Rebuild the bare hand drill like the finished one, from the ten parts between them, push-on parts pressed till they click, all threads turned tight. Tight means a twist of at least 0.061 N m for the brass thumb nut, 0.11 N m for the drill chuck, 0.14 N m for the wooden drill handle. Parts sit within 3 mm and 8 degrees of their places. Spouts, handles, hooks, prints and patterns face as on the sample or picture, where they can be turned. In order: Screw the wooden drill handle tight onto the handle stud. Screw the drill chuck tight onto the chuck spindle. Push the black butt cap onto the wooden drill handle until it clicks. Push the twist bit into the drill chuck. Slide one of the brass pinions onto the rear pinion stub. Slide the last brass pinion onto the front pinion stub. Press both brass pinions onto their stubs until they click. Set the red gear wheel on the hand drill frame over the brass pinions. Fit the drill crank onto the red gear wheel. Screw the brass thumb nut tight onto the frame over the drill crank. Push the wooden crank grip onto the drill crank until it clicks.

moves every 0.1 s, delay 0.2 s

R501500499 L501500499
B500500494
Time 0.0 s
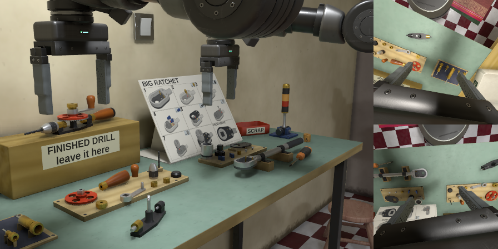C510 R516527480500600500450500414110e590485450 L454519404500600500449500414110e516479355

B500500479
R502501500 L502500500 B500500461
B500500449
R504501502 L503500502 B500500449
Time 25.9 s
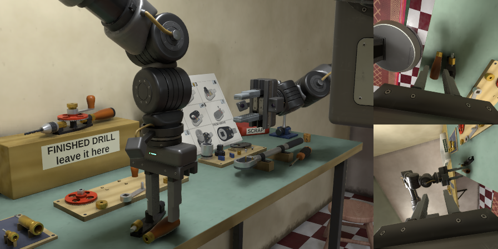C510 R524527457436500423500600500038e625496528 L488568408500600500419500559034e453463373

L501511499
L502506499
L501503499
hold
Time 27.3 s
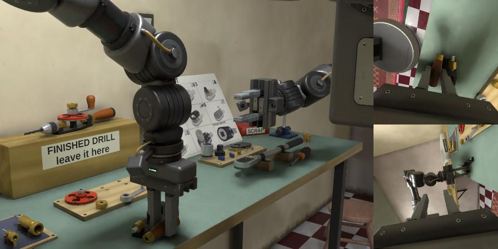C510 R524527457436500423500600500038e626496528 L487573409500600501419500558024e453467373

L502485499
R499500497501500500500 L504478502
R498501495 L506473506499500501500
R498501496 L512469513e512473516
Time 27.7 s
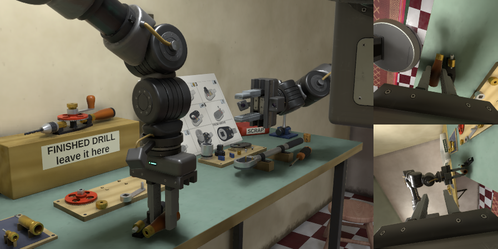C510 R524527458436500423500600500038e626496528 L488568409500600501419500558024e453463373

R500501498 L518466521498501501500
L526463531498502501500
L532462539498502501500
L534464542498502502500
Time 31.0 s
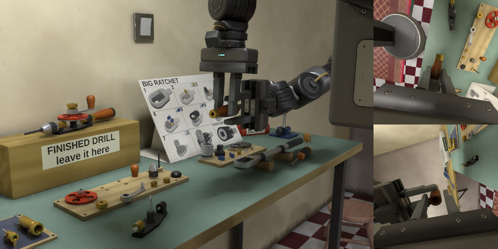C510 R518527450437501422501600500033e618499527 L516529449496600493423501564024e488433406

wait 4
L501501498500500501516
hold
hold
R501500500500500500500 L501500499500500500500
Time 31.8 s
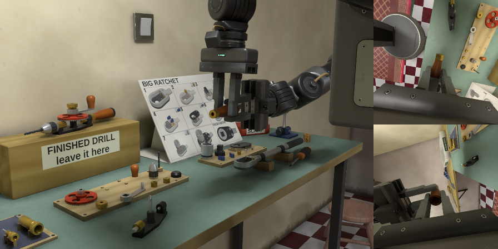C510 R518527450437500422501600500024e618499527 L516529449495600493423501563024e489433406

hold
hold
R501501500502500502500 L501500498
R503501502505500506500 L501498498
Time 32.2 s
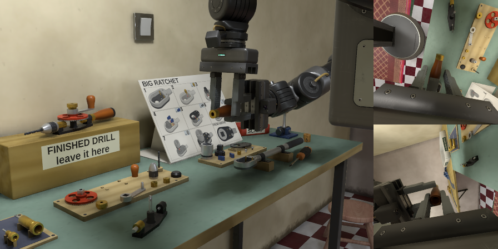C510 R518527450437500422501600500024e618499527 L516529449495600493423501564040e489433406

R506501505511500513500 L501493498
R511500509517500520500 L501486499
R515500514524500528500e508490503 L497484495500499500486
R517500518530500535500 L490488489501497500500
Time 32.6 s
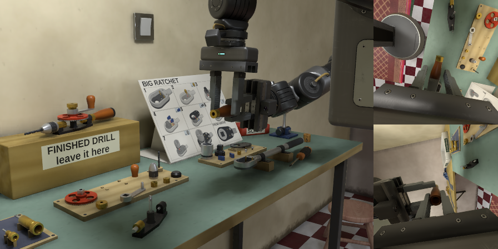C510 R519528452437500422489599509024e620498527 L516527449495600493423501564040e489432405

R518500520534500539500 L480500480501494499500e476501482
R519501520535500540500 L469514473502492499500e466510477
R518501520534500539500 L462527468502490499500e459520474
R518501519533500537500 L460535465503489499500
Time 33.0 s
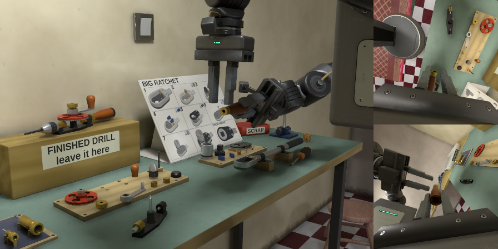C510 R526527460437500423447572544024e628493529 L511524444496600494419500559026e481430398

R518500519533500537500 L458538463503488499500
R519500519533500538500 L457540462502488499500
R518500519532499538500e507492501 L460540465502489499500
R516501516529499534500 L465540469502491499500
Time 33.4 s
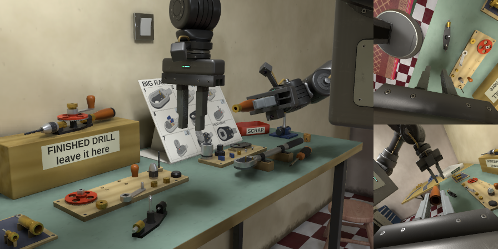C510 R532527468436501423423513563024e635489529 L495537430498600498412499547026e464441384

R512501513523499527500 L474537476502493499500e478530475
R509501508516500518500 L484530485
R506500505509500510500 L492522493500498500500
R503500502504500504500 L499514497
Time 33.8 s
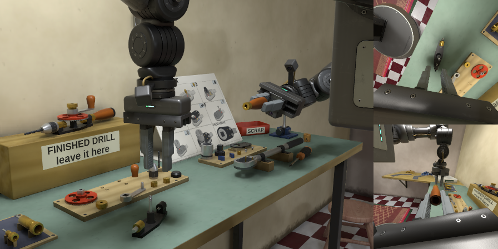C510 R538527475437500422429458557024e639486529 L482552419500600500407500536026e455452373

L501508499
hold
R501501498
hold
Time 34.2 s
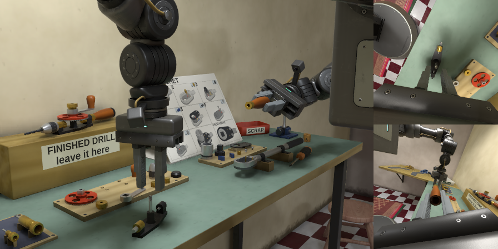C510 R538527476437501422432451555024e640485529 L481557418500600500406500535026e455455373

hold
hold
L501505499
L501510499501499501500
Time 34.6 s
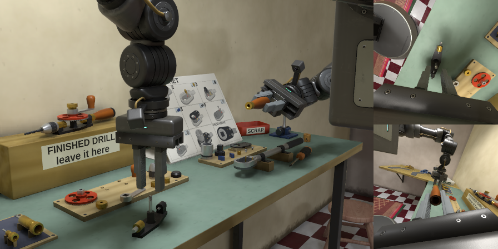C510 R539527476437501422432451555024e640485529 L481557418500600500406500535026e455455373

L501520499
L500527499
L500530499
L501527499
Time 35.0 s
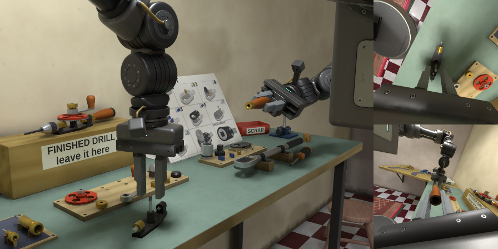C510 R539527476437501422432451555024e640485529 L481564418499600500406499534026e454460374

L502519499
L501510499e502508505
L501504499
hold
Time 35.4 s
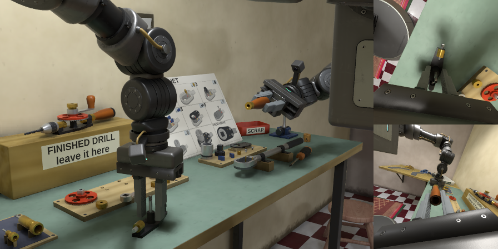C510 R539527476437501422432451555024e640485529 L481572418499600500406499534026e454466375

hold
L501500499500500500480
hold
R501500499
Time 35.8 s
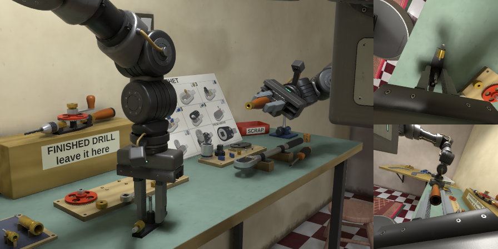C510 R539527476437501422432451555024e639485529 L481572418499600500406499534022e454466376

hold
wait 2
R498500495 L501498499
R494500489 L501496499
R487501479501500501500 L501490499
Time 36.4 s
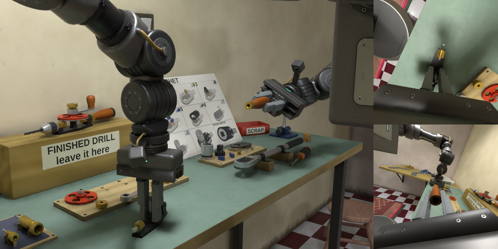C510 R539527476437501422432451555024e639485529 L481572418499600500406499534013e454466376

R481501470 L502485499
R474500462501501502500 L504475500500502500500
R471500458501501502500 L507466501500504500500
R472501459e455513500 L515456504500507500500e507468504
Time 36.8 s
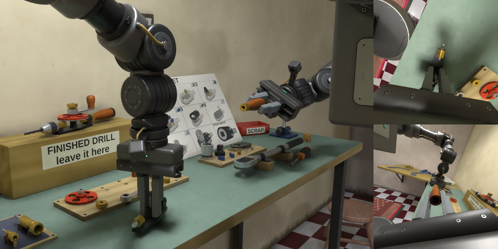C510 R533527467437501422433450554024e631488529 L481568418500600500406499534013e454462375

R476501465502500501500 L522450506500510500500e512463508
R482500474 L529445509500513500500e517459512
R489500482 L533446510500515500500e520460513
R494500489 L532451510500515500500
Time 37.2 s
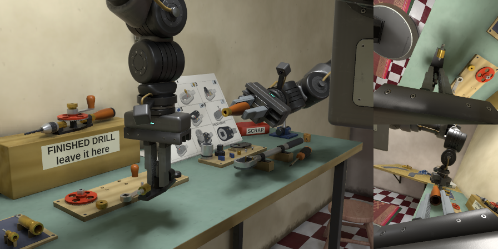C510 R522528452437501423434448554024e617492529 L487550420500600501410499544013e458447377

R497501493 L527461507500512500500
L519472505500509500500
L513482503500506500500
L507491501
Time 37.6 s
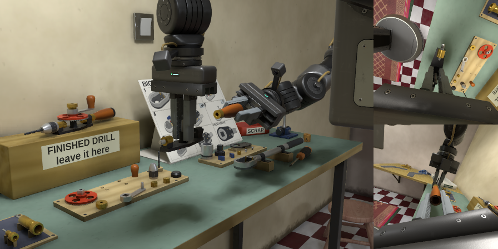C510 R519527448437501423434447554024e614493528 L498532424500600501420499560013e465434380

L504497500
hold
hold
hold
